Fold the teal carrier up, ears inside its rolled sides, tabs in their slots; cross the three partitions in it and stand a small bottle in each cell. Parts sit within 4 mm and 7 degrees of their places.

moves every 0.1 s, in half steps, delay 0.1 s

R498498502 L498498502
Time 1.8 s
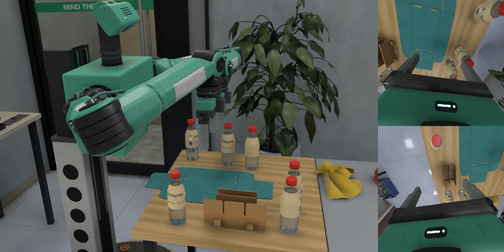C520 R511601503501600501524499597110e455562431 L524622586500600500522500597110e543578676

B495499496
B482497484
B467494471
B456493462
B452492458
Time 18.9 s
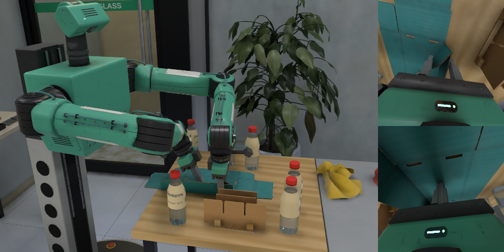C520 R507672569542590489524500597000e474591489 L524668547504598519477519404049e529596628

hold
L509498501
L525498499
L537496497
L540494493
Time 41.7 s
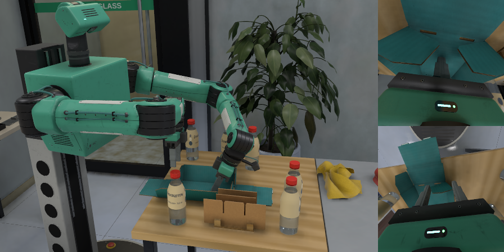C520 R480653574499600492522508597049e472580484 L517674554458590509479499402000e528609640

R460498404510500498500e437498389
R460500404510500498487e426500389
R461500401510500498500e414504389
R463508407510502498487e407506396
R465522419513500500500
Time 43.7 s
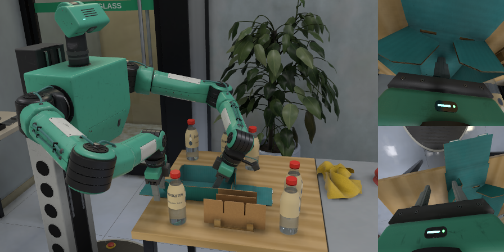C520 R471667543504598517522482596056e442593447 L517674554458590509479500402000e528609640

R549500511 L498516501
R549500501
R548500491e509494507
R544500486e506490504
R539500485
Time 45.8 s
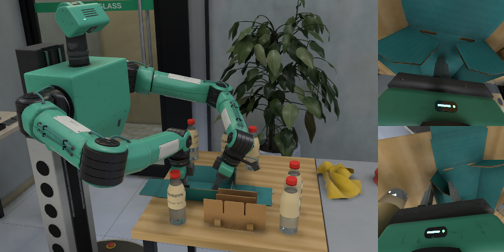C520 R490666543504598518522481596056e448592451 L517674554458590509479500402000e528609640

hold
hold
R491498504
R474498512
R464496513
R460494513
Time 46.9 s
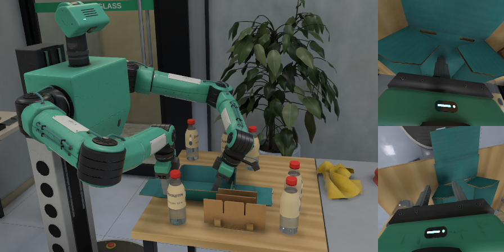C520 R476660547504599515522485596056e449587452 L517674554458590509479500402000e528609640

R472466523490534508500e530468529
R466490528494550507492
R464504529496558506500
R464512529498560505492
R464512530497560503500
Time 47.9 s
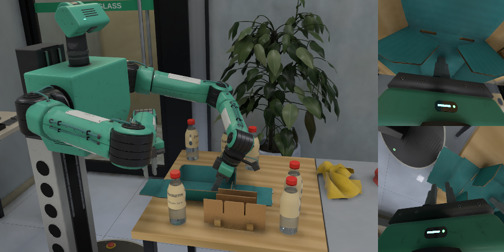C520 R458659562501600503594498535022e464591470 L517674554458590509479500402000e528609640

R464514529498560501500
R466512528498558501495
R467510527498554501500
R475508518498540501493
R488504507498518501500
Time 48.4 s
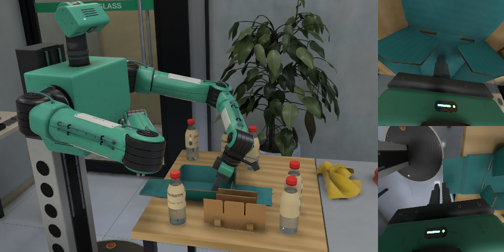C520 R450662569501600500599500486007e468599479 L517674554458590509479500402000e528609640

R498500501500504500500
hold
hold
hold
hold
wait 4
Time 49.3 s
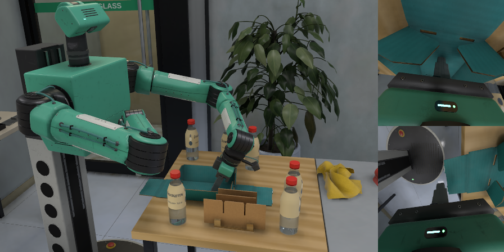C520 R448662570500600500597500478000e469600480 L517674554458590509479500402000e528609640

R499500498
hold
R500500500
R500500500
R499504498
R499524496e497508497
R500542494
R500544496
R499538496500498500500
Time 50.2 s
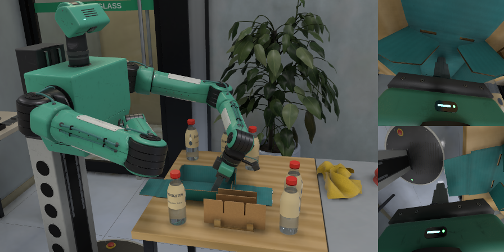C520 R448669569500600500597500478000e468604479 L517674554458590509479500402000e528609640

R499528498
R499520498
R499510498
R500502500
hold
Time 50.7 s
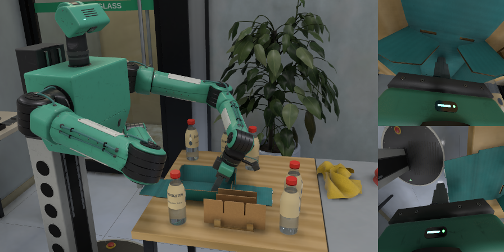C520 R449675569500600500598500478000e467607479 L517674554458590509479500402000e528609640

hold
R504506499
R507512497
R509510495
R509502495
R506486498
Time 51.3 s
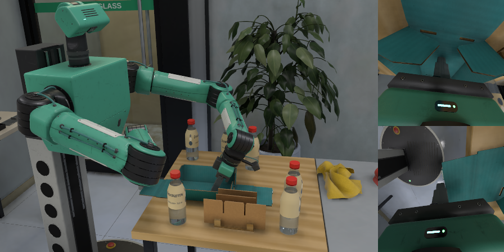C520 R450677568500600500598500478000e467607478 L517674554458590509479500402000e528609640

R506472498
R508464499
R512460498
R518456496
R524454495
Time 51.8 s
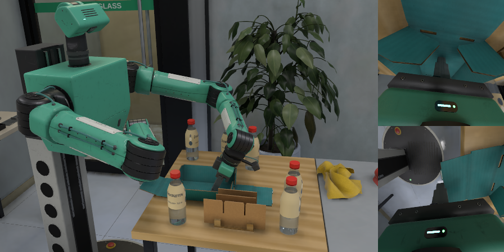C520 R452668568500600500598500478000e467601477 L517674554458590509479500402000e528609640

R529454493
R536456493
R541460491
R546464491
R548468491
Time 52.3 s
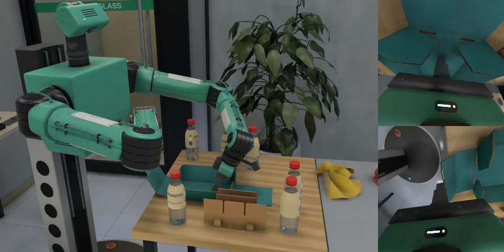C520 R460656566500600500598500479000e466593474 L517674554458590509479500402000e528609640

R545474489
R540480492
R533486492500502500540
R519492495500502500540
R506498498499500498540
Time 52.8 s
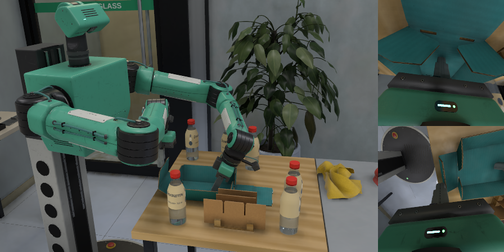C520 R471650564500600500597500478021e465589471 L517674554458590509479500402000e528609640

R500502500499500498526
R500502500500500500500
hold
R502500499499500498500
R509506496497500486500
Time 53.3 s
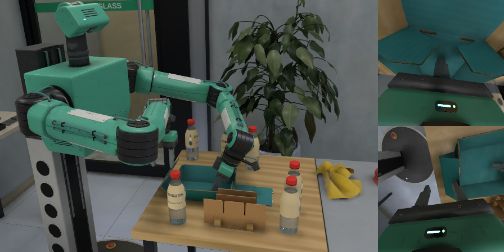C520 R471650563500600500598500478057e465589472 L517674554458590509479500402000e528609640

R518514496494498472500e505484507 Le497510499
R523516493494498466500
R523514493494500466500
R521514494492500467500
R523516493492500467500
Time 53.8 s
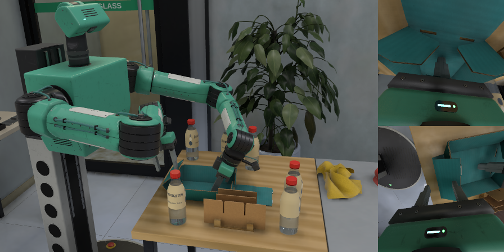C520 R477654562527596494594472479057e468586475 L517674554458590509479500402000e528609640

R525516493492500469500
R529516493494500472500
R531514492496500482500
R531510491
R519506493500500500500
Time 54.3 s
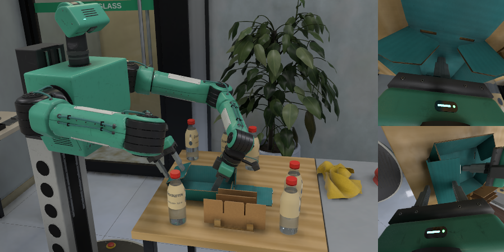C520 R485658561549586489584450481058e469587478 L517674554458590509479500402000e528609640

hold
hold
R499500498500500500473
hold
hold
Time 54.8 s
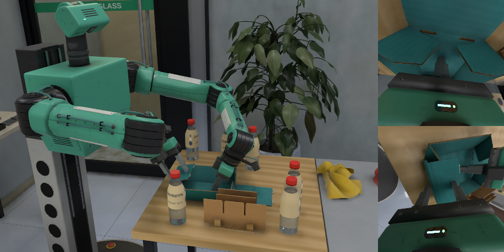C520 R487658560550586489584449481040e469587477 L517674554458590509479500402000e528609640

hold
hold
hold
L498494501
L498472501
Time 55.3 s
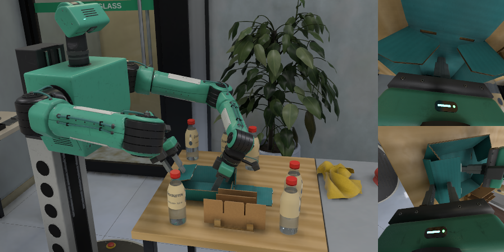C520 R486658560550586489584449481032e469587477 L517674554458590509479500402000e528609640

L506448498497500493500e507466508
L514438497496500484520
L518442497497500480500
L522452496496500478535
L525456493495500476500
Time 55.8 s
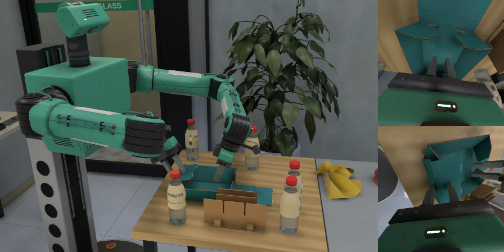C520 R487658560550586489584449481032e469587477 L521660553472596506479500402041e530599642

L531462491495500474534
L545476489494500472500
L556494490493500471528
L550510490495500476500e500492496
L533520492496500484508e500496496
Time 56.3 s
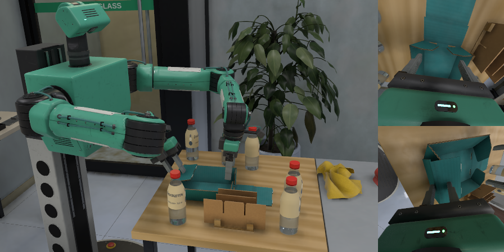C520 R487658560550586489584449481032e469587477 L534655551496600501479500402096e530593642

L515522494498500490500e500506494
L504518499e499510498
L497512499
L498514501500500500484
hold
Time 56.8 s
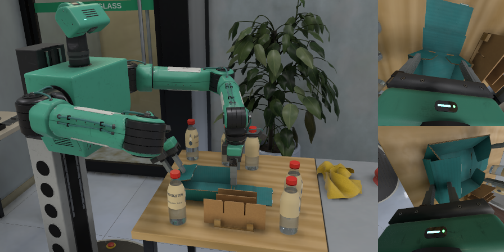C520 R486658560550586489584449481031e469587477 L536658550501600500479500402091e530594642

L498514501499500503481
L496516501
L496512501
L496514501500500500487
hold
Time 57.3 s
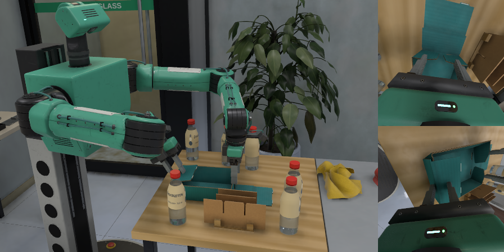C520 R487658560549586489584449481031e469587477 L536660550500600500479500402058e530594642

hold
hold
hold
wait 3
R500508500504500516500
R500512500507500529500
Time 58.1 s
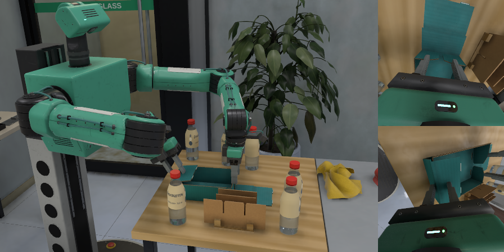C520 R487659560546588490586453481031e468587476 L536660550500600500479500402058e530595642

R502514499507502536500
R500516500507502536500e490506480
R500520500509500535500e490512485
R500524500509500535500
R499530498506500534500
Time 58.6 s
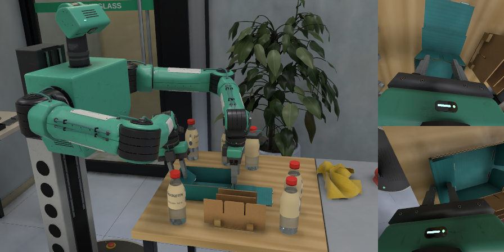C520 R487663560515599497596485478031e466590472 L536660550500600500479500402058e530594642

R497536499507500529500
R498534501504500518500
R498530501501500508500
R498518501
R496506500500500500494
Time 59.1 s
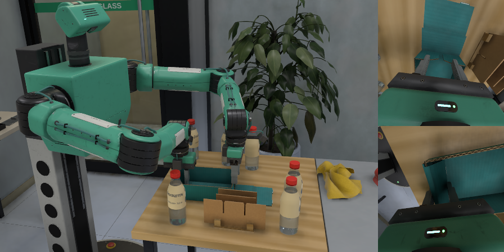C520 R488671560500600500598500478031e465596472 L536660550500600500479500402057e530594642

R494500500
R494498500501500502490
R492496501501500502490
R492496501
R492496501501500502490
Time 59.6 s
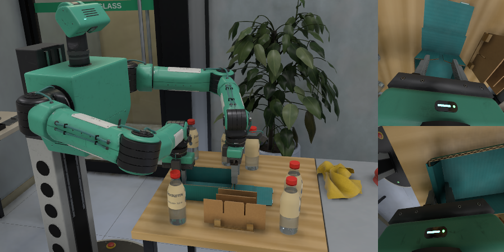C520 R486670560501600500597499478018e465596472 L536660550500600500479500402058e530594642

R492496501
R496496501500500500497
hold
R498494501
hold
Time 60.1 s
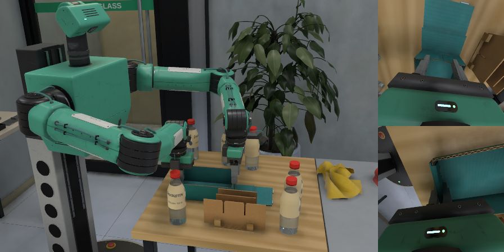C520 R485670560500600500598500478009e465596472 L536660550500600500479500402058e530594642

hold
R498498501
R498504501
R498512501
R498518501
R498526501
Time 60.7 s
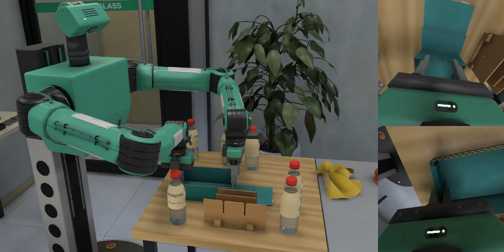C520 R485671560500600500597500478009e465596472 L536660550500600500479500402058e530594642

R497532499
R497536499
R497528499
R497522499500500500512
R497508499
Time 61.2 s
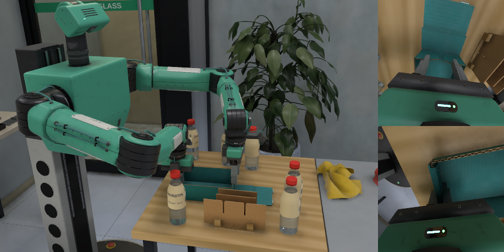C520 R485673560501600500597499478010e465598472 L536660550500600500479500402058e530594642

R501494497
R506490498 L499506503
hold
hold
hold
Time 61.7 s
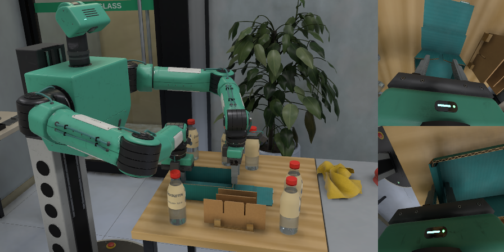C520 R485672560501600500597500478022e465597472 L536660550500600500479500402057e530594642

hold
R498498501500500500540 L493494505
L489480504500498500500
L502468499500490500500
R497498499 L519466495500480500480
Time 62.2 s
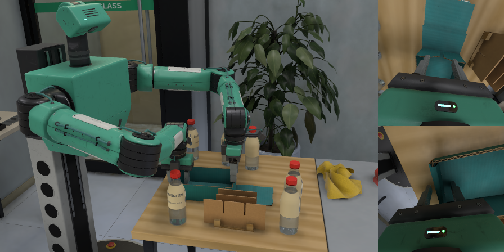C520 R485672560500600500597500478062e465597472 L536657550500600500482500402058e530593642

L533482492500466500500
R502500499 L540502492500450500475
R512498498 L541512491500444500500
R519496495 L543512490500444500495
R521500494 L543512490500444500500e500504477
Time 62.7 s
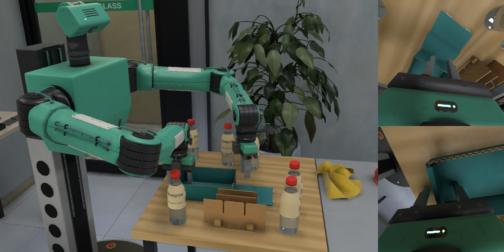C520 R487671560500600500597500478062e465597472 L546656548500600500522500402027e530593640

R518504496 L541510489500444500494
R509510496 L541510491500444500500
R502516499 L541512491502444499495
R498518501 L541512491502444499500
R498522501 L543510490499446498494
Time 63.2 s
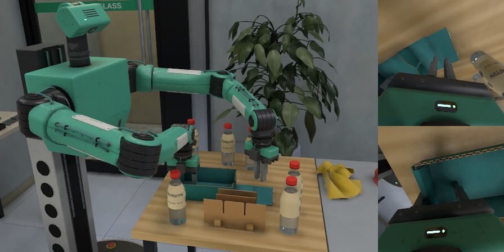C520 R491673559502600500597498478061e465598472 L559660545499600500573501432016e530596632

R498522501 L545512489499446498500
L546512491500444500497e496506465
L541512491500448500500e494504468
R496522501 L536510493499456498495e496502472
L520506497500474500500e496504482
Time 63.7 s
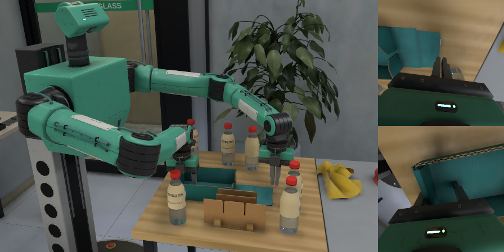C520 R491673559503600500597497478061e465598472 L571663542500600500597500475000e529597625

L506500500500492500500
L500498500
hold
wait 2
L498522501
L498546501
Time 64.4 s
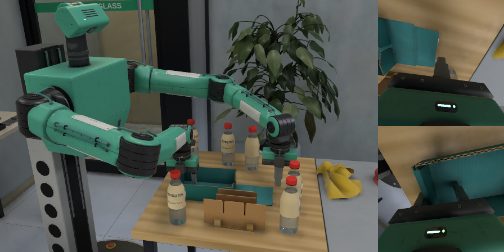C520 R491673559503600500597497478061e465598472 L572664542500600500598500479000e528598624

L498550501
L498538501
L499530503
L501520502
L500510500
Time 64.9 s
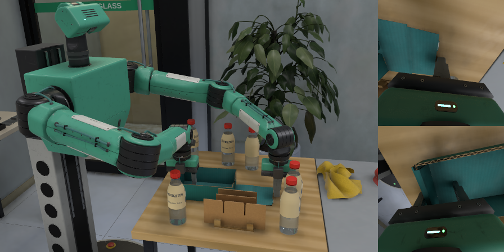C520 R491673559503600500597497478061e465598472 L571675542500600500598500479000e527604623

hold
L498502501
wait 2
L494502502
L492504501
L490504502
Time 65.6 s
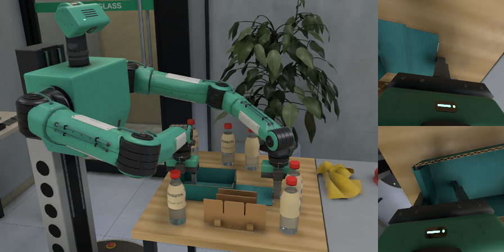C520 R491673559503600500597497478061e465598472 L571676542500600500598500479000e527604623

L488504502
hold
L494502502
L494494502
L494486502
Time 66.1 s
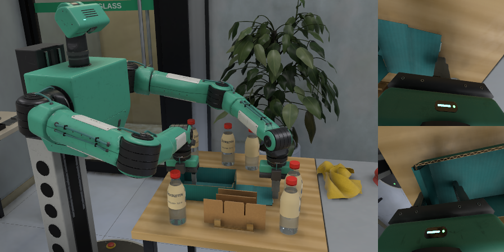C520 R491673559503600500597497478061e465598472 L570676542501600500598499479000e528604624

L492472501
L490460502
L486454503e505474507
L481452505e506472511
L475452507e506476515
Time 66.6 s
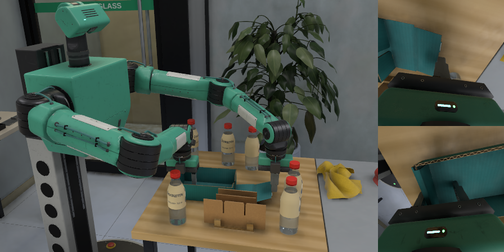C520 R491673559503600500597497478061e465598472 L568666543501600500598499479000e529598627

L472454506
L475460507
L481470505
L498498501
L518524497
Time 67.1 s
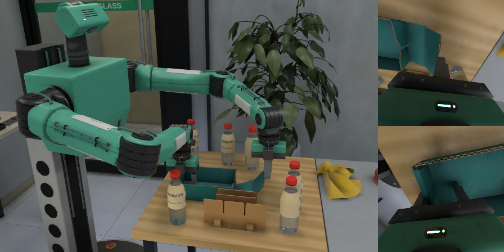C520 R491673559503600500597497478061e465598472 L563656544501600500598499479000e530594631

L528542494
L531550492
L528554494
L520552497
L511544500
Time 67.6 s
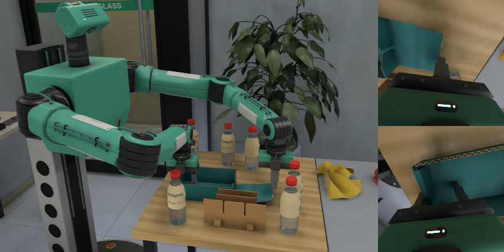C520 R491673559503600500597497478061e465598472 L569667542500600500598500479000e528600625

L502532499e496512489
L494516502
L491500504
L489482504
L488466502
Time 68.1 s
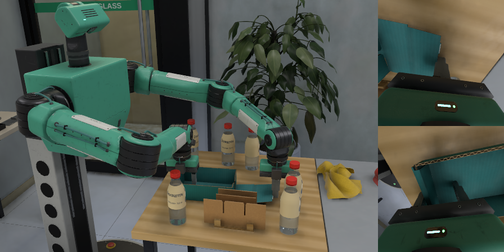C520 R491673559503600500597497478061e465598472 L570674542500600500598500479000e528602625

L482458504
L477454507
L471454507
L467456508
L459460511e505474524
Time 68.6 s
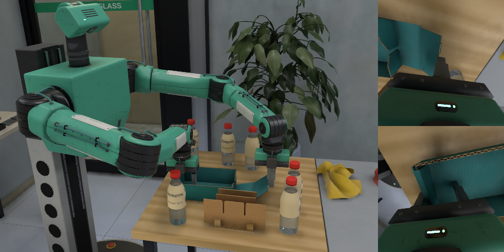C520 R491673559503600500597497478061e465598472 L564662543501600500598499479000e530597630

L453464511e504480522
L453468511e502488523
L454476513e503490518
L459482511
L467486508501500502540
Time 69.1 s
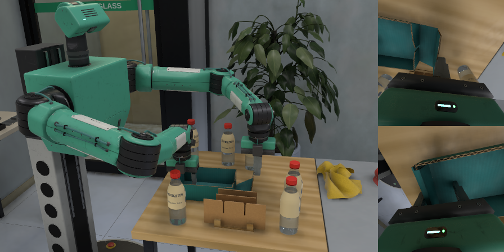C520 R491673559503600500597497478061e465598472 L552653546501600500598499479000e530592637

L481492505501500502540
L494498502500500500540
L500500500500500500526
hold
hold
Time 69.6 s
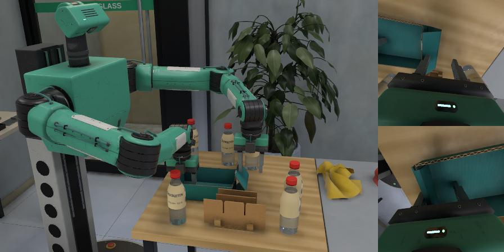C520 R491673559503600500597497478061e465598472 L549652547500600500598500479057e530592638

L496502501501500502500
L489506504504502516500
L481512505506502528500
L477516507506500534500
L476516505506500534500
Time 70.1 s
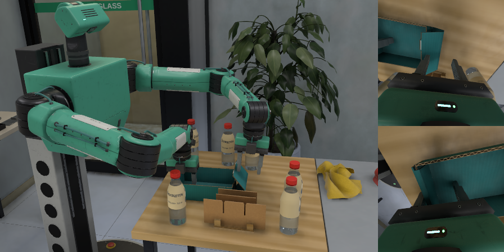C520 R491673559503600500597497478061e465598472 L546653547486599503597514479057e530595635

L476516505508500533500
L477518507508500533500
L474518505506500532500
L471518507506500528500
L467514508504500516500e498514494
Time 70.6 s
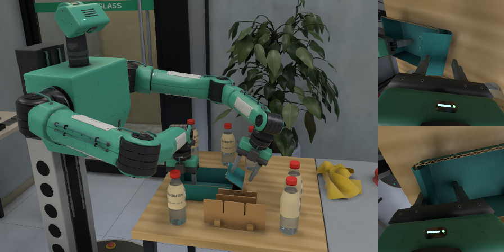C520 R491673559503600500597497478061e465598472 L539658549455589510587546481057e529603629

L469510508
L481504505
L493502503500500500500
hold
L501502502500500500473
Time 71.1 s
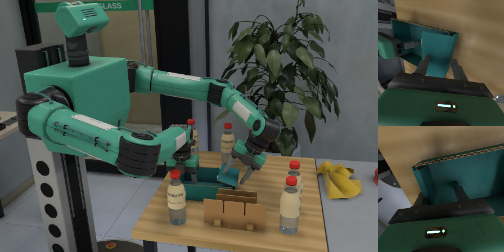C520 R491673559503600500597497478061e465598472 L534660550451587511585550481058e529604631

hold
hold
hold
hold
hold
